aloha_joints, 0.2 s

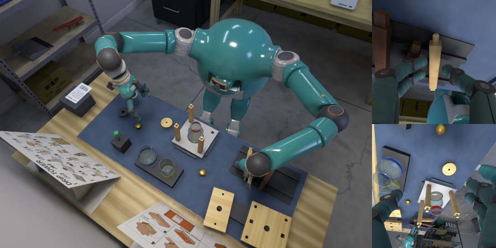R joints 118 80 -54 93 118 -108 -143, 490 -247 233, -6 25 -97, -97 -23 0, 100, tips 0 -59 145, 12 58 147, -12 58 147. L joints 121 65 -88 84 -62 97 -42, 512 214 58, -34 -2 -94, 7 -100 0, 24, tips 0 21 145, 12 -18 146, -12 -21 146. Torso joints 358. Base. Camera 913 130 943, -48 -22 -85, -37 93 -3
[2.118, 1.139, -1.544, 1.472, -1.089, 1.691, -0.729, 0.19, 0.000, 0.021, 0.145, 0.012, -0.018, 0.146, -0.012, -0.021, 0.146, 2.053, 1.404, -0.936, 1.617, 2.063, -1.882, -2.501, 0.79, 0.000, -0.059, 0.145, 0.012, 0.058, 0.147, -0.012, 0.058, 0.147, 0.358, 0.000, 0.000, 0.000]

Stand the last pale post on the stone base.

[2.109, 1.117, -1.544, 1.421, -1.097, 1.699, -0.760, 0.20, 0.000, 0.022, 0.145, 0.012, -0.020, 0.147, -0.012, -0.021, 0.146, 2.053, 1.402, -0.936, 1.614, 2.062, -1.883, -2.502, 0.79, 0.000, -0.059, 0.145, 0.012, 0.058, 0.147, -0.012, 0.058, 0.147, 0.358, 0.000, 0.000, 0.000]
